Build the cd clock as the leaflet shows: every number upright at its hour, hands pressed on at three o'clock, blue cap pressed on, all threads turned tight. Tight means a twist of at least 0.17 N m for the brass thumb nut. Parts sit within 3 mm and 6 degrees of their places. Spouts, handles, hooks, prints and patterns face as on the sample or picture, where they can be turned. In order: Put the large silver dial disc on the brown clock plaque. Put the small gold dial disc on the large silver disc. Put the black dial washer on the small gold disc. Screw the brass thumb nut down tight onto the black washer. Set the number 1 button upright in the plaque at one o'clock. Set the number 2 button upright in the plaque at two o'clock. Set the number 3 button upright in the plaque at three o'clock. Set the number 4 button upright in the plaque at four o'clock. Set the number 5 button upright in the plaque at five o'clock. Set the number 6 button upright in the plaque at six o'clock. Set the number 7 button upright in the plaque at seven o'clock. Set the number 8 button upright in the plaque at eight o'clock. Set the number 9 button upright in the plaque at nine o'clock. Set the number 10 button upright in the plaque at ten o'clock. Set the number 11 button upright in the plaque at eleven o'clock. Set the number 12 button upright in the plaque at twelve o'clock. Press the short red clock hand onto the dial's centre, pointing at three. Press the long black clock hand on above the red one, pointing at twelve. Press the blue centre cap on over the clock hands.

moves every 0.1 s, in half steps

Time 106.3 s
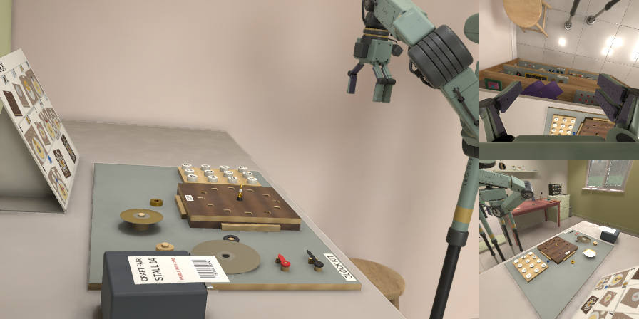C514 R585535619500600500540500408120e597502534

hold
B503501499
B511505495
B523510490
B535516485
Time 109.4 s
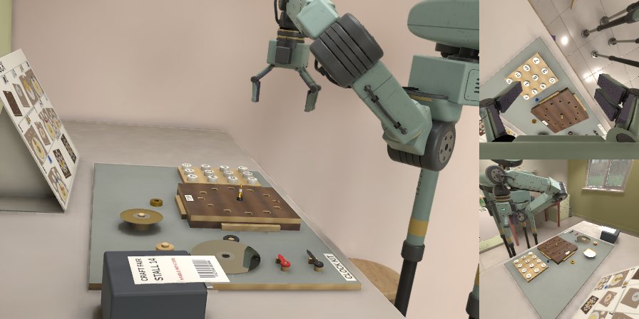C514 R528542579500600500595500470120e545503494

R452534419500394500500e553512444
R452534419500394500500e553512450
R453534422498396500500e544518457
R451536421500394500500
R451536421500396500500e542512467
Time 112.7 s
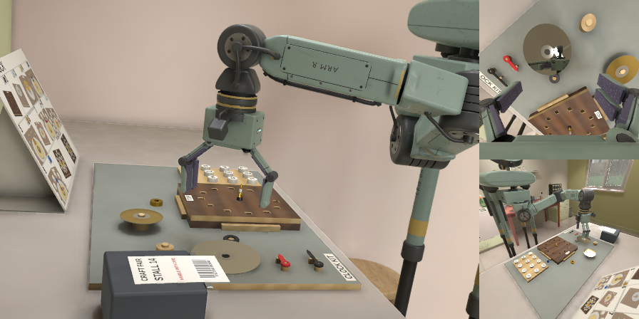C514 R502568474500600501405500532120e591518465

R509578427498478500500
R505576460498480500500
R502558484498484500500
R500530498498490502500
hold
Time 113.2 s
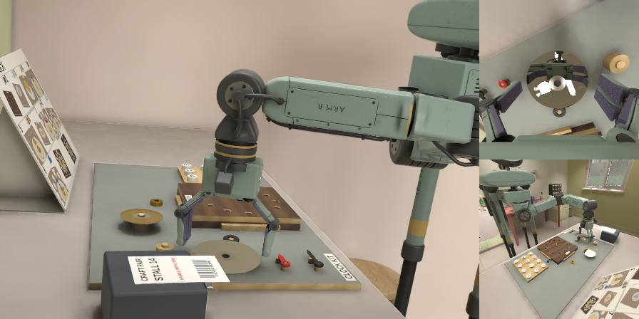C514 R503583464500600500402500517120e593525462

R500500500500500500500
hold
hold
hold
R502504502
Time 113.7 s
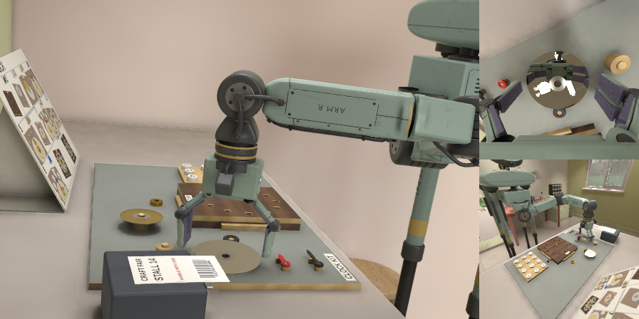C514 R503583463500600500401500517120e593525462

R503508504
R503512504
R502514502
R502514500
R502512500
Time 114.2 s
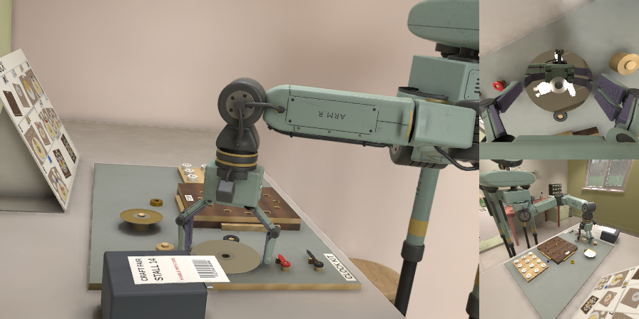C514 R504586464500600500401500517120e594526462

R500506500
hold
hold
R500500500500500500485
hold
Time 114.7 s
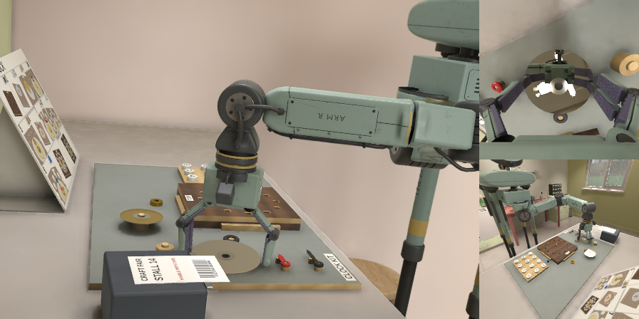C514 R504587464500600500401500517116e594526462

hold
hold
hold
hold
R502502500500500500493
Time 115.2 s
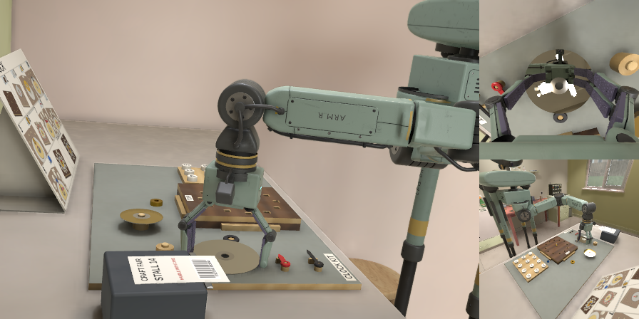C514 R503587464500600500402500517110e594526462

R502502500500500500504
hold
R500502500
hold
hold
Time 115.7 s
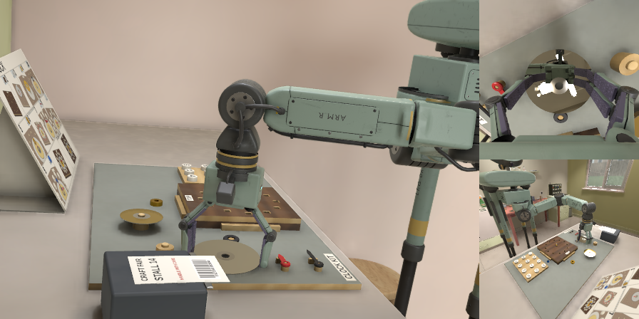C514 R504587464500600500402500517110e594526462

hold
R500490500
R500476502
R499456506
R502444516
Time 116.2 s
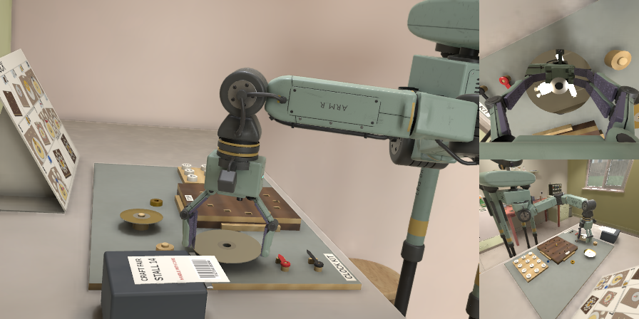C514 R504582465500600500401500517110e594524462

R503434543
R507436573
R508450600
R510468614
R509484620e485482508
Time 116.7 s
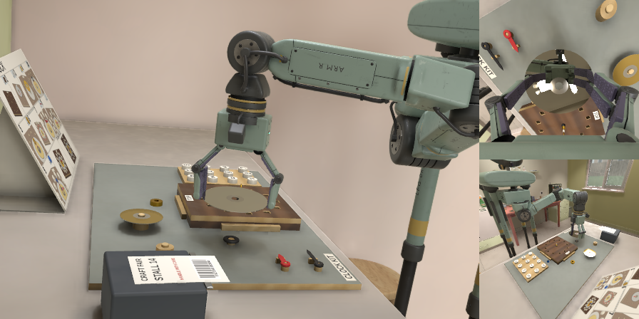C514 R506568487500600499401500517110e594515466

R511494622e477492505
R511498624e464512499
R511500622e456514500
R509504608
R508510596
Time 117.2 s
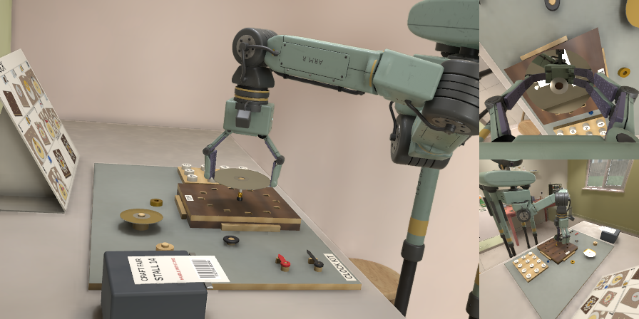C514 R508568514500600499401500517110e585514467

R505518571
R502524545
R502518518
hold
R500500500
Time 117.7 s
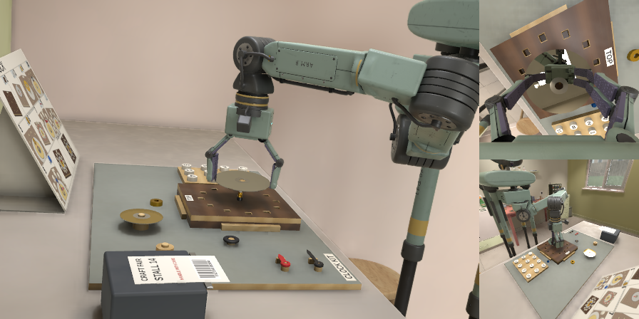C514 R509572524500600500402500517110e580514468

hold
hold
R498510498
R498520500
R500530500
R500534500
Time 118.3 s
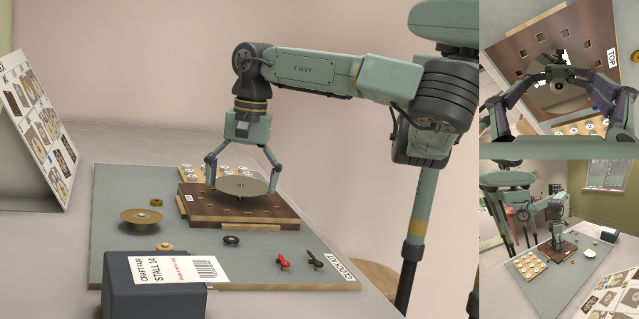C514 R509575524500600500401500517110e579515468

R500530500
R500524500
R500516500
R500510500
hold
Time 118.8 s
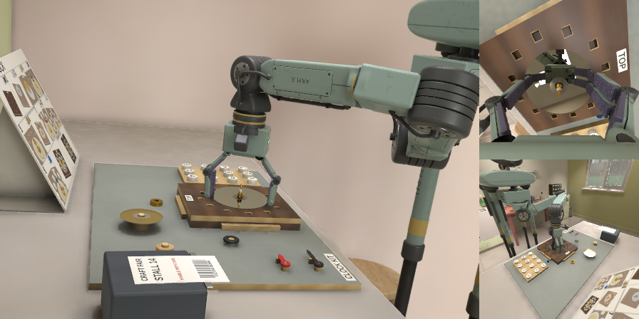C514 R509581524500600500401500517110e579517467

R500504500
hold
hold
R500504500500500500510
R500504500500500500508
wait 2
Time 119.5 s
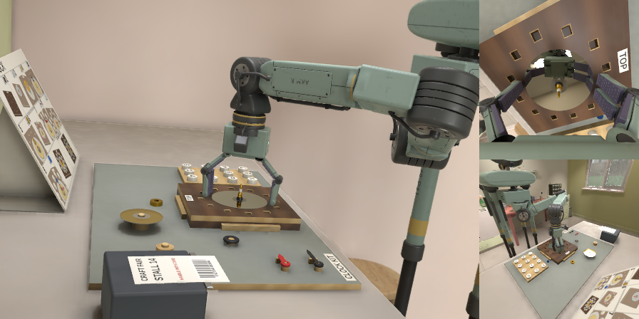C514 R509581524500600500401500517118e579517467

hold
hold
R500486500
R498472498500500500466
R484462486
R465460471
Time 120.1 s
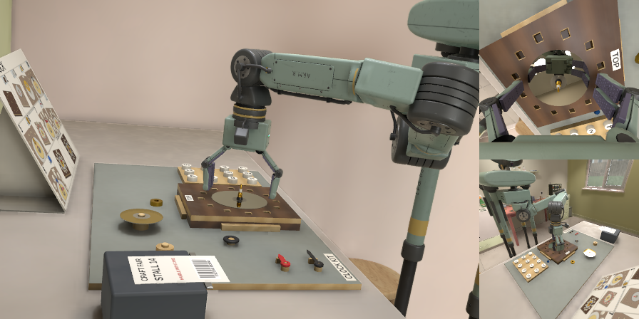C514 R508576523500600500401500517114e579515468

R442470450e477506505
R420482433
R410496426
R403500421
R403502419
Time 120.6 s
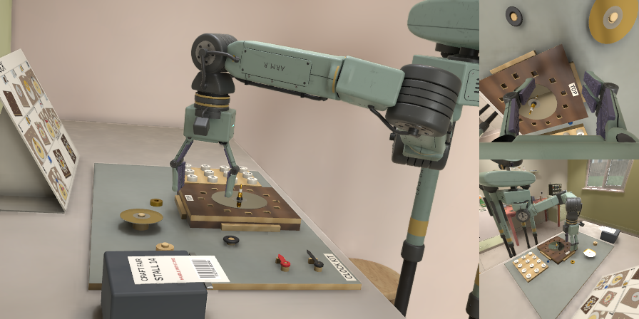C514 R489572508501600500401501517084e570518470

R403502419
R412506427
R423510436
R443520453
R465526471
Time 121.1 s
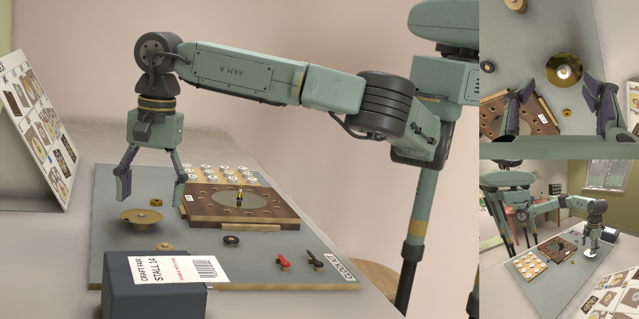C514 R468574490501600501401501517084e556522476

R483520488
hold
R498500500
hold
hold
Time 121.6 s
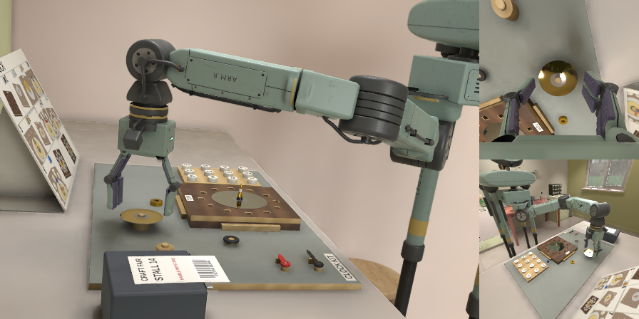C514 R466577489500600500401500517084e555523476

R502506500
R502514502
R502518500
R502516500
R502510500
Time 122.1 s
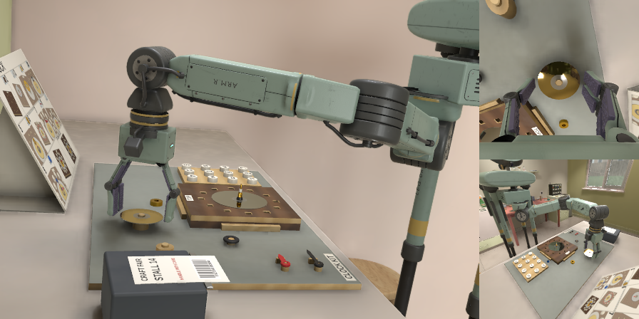C514 R466580489500600500401500517084e555525475

hold
hold
R500500500500500500484
hold
hold
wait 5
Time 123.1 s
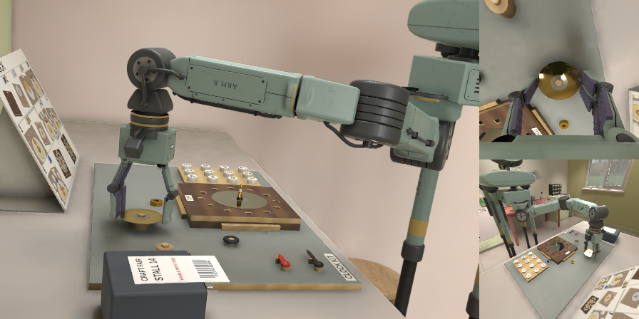C514 R466580489500600500401500517076e555525475

hold
hold
R500500500500500500493
hold
hold
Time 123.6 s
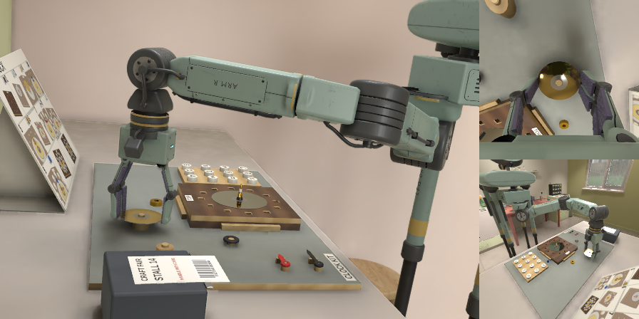C514 R466580489500600500401500517073e555525475

R500500500500500500504
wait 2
R500490500
R500476502
R507456507
R522444517
R548442538
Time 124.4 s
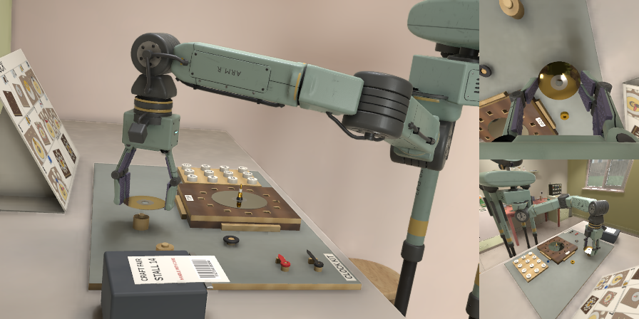C514 R467574490500600500401500517073e557521476

R573452560
R589468576e561476477
R597484581502500498500
R602494585
R600500583
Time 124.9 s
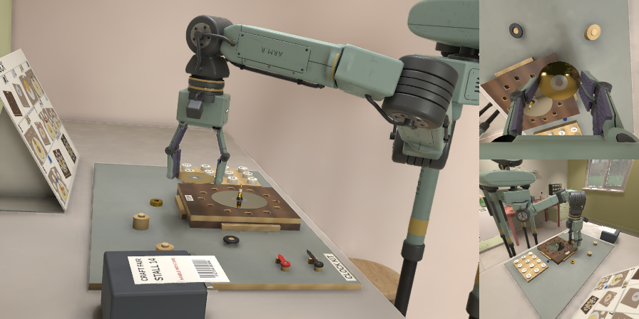C514 R490565508499600499402499517073e572514471

R595504580
R586508571
R560516552
R538524533
R518520514
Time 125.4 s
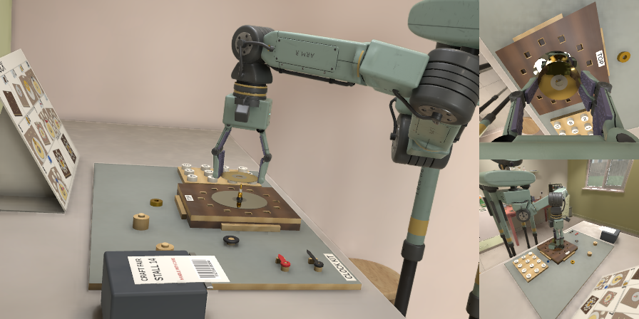C514 R508568524500600500402500517073e580511469

R505508505
hold
hold
R500510500
R500520500
